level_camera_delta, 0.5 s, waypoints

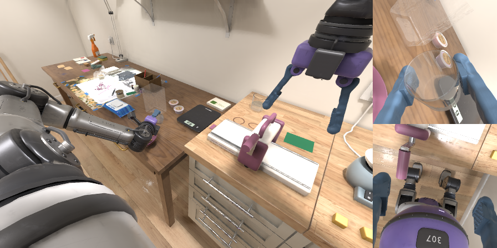R 219 179 256, 0 100 0, 74 0 -67, 100. L -150 457 614, 8 25 97, 43 -88 19, 44. Camera 1310, 0 63 78, 100 0 0

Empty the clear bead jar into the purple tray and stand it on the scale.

R500500500 L583498543496523536490
